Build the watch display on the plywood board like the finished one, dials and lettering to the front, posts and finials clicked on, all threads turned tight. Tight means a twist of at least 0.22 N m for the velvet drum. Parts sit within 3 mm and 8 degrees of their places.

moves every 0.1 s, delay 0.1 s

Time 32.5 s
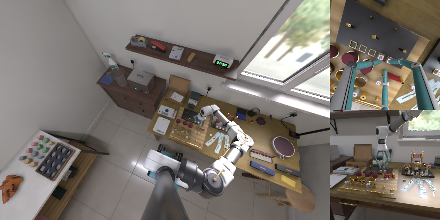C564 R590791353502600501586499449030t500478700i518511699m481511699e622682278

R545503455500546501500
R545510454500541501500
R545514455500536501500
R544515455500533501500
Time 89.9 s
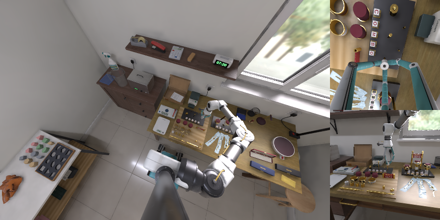C564 R602786366501600501567499574019t500483698i513507698m487507699e618676286

Ri476484489m522482489
hold
hold
R499510499
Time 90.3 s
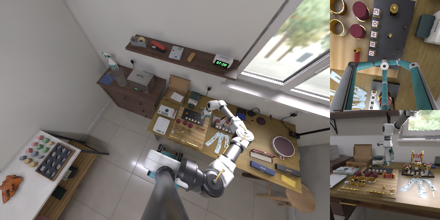C564 R602786366501600501567499574019t500483698i513507698m487507699e618676286

R499522499
R499530499
R499530499
R499523499i477483489
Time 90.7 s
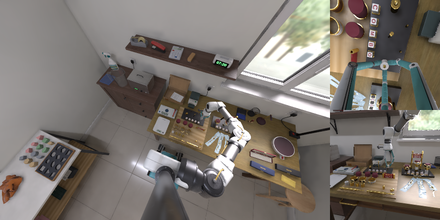C564 R602794366500600501567499574019t500483698i513507698m487507699e616679287

R498516499
R499508499
hold
hold
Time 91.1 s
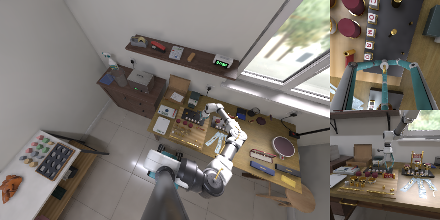C564 R602800366501600501567499574019t500483698i513507698m487507699e614683288

hold
Rt500516495i483487492m517487492
Rt500505499i494495498m506495498
Rt500499500i501500500m499500500
Rt500499500i501501500m499501500
Rt500499500i501501500m498501500
Rt500498500i501501500m498501500
Rt500495500i505503500m495503500
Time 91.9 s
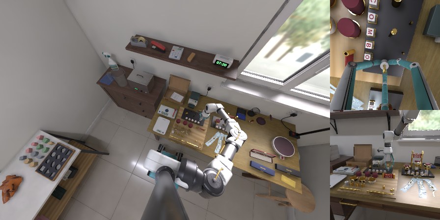C564 R602800366501600501567499574024t500480699i515508699m484508699e614684288

Rt500494500i506504500m495503500
Rt500497500m496503500
hold
hold
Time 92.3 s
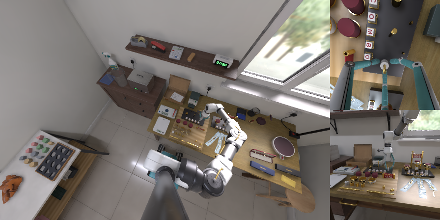C564 R602800366501600501567499574036t500475699i521512699m479512699e614684288

hold
hold
Rt500500501
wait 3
R498492500
R498485499
R495475496
R489470490
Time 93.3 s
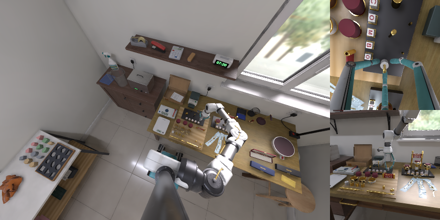C564 R602798366501600501567499574037t500475700i521512699m479512699e614683288

R475476479499501500500
R462486467
R453495459
R450498456499501500500
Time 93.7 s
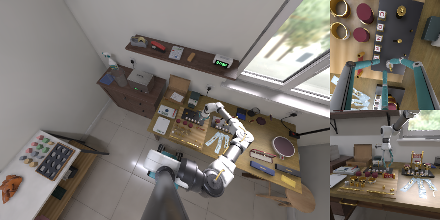C564 R595790360501600501568499574037t500475700i521512699m479512699e619677284

R449500455499502501500e508496491
R449501455
R449503455
R449504455
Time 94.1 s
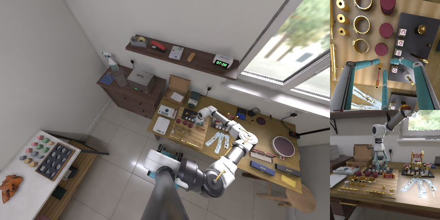C564 R578790346501600500569499572037t500475700i521512699m479512699e622675281

R449505455
R449505455500501500500
R449506456
R451507457499501500500
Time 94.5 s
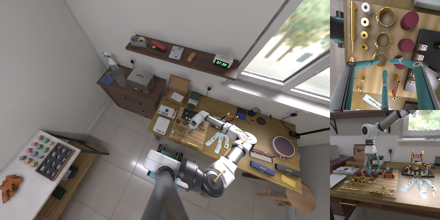C564 R564792333500600500569500572037t500475700i521512699m479512699e622678281

R460510465
R471512475
R484511486
R493506494
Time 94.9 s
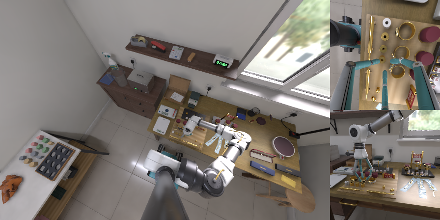C564 R548795319500600500570500571037t500475700i521512699m479512699e618683283

hold
hold
hold
R499505499
R500512499
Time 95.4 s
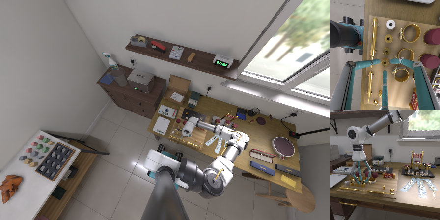C564 R546797317500600499570500571037t500475700i521512699m479512699e617684283

R500516499
R499515500
R499510500
hold
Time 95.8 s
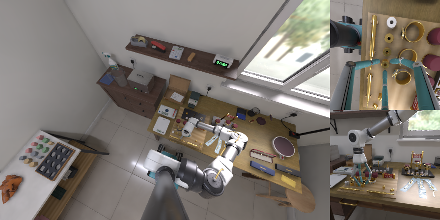C564 R546802317500600499570500571037t500475700i521512699m479512699e616687283

hold
hold
hold
Rt500506500i497498501m504498501
hold
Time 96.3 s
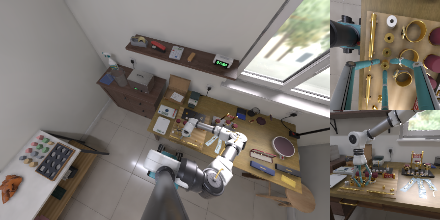C564 R546803317500600499570500571036t500475700i521512699m479512699e616687283

Rt500506499i496498500m504498500
Rt500506500i495497500m505497500
Rt500505500i495497500m505497500
Rt500505500i495497500m505497500
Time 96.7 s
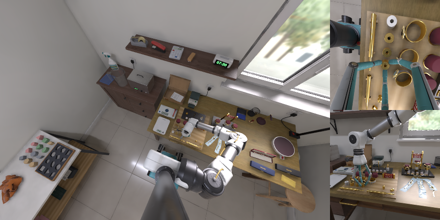C564 R546803317500600499570500571023t500483700i517509700m484509700e616687283

Rt500505498i494497497m506496497
Rt500513495i484491493m516491493
Rt500520492i475485488m526485488
Rt500522491i473484488m528484487
Ri474483488m527483487
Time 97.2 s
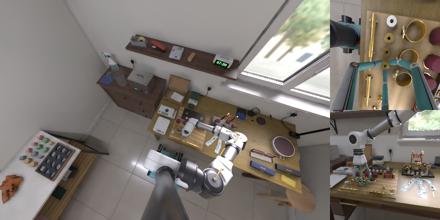C564 R546803317500600499570500571020t500485699i514509699m486509699e616687283

hold
hold
Rm526482488
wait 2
R501492502
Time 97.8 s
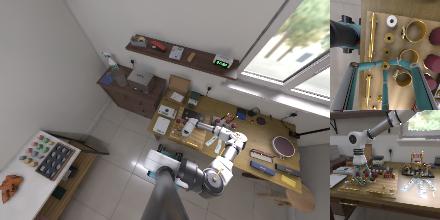C564 R546803317500600499570500571019t500486698i514509699m486509699e616687283

R506484506
R516471515
R526463524
R537463533
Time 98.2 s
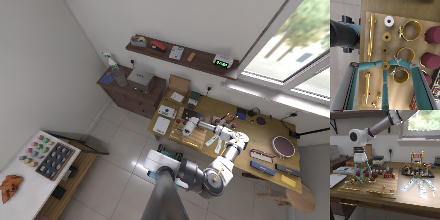C564 R549799319500600499570500571019t500486698i514509699m486509699e618685283

R544469539
R548476543t500520493i474482488m526481487
R550481545e508482496
R551484547
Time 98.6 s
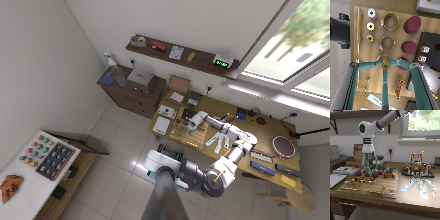C564 R563788331500600499570501571019t500486698i514509699m486509699e623676280

R551485546501500499500
R551486547
R551485546
R551485546
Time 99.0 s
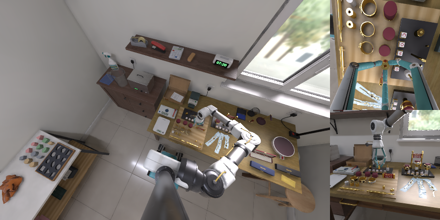C564 R580784347500600499570500571019t500486699i514509699m486509699e624672280

R549487544
R540495536
R528503526
R515506514
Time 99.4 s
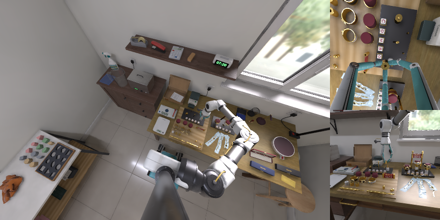C564 R597780362500600499570500571019t500486699i514509699m486509699e621672284

hold
Ri475482488m526481487
R499499499501500499500
hold
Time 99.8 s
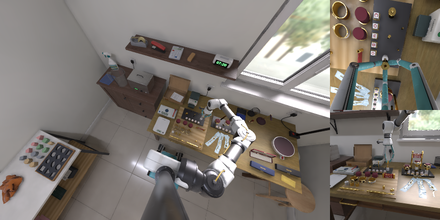C564 R601782366501600500570500571019t500486699i514509699m486508699e619673286

hold
hold
R499499499
R500501499
R500503499500500501500
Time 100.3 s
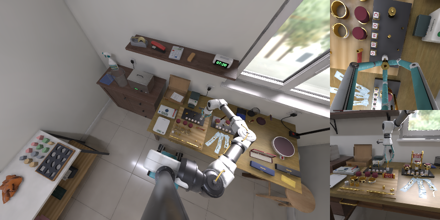C564 R601782366501600500570499571019t500485699i514509699m486508699e619673286

R499504499
R499504499i476481488
R499503499
R499503499
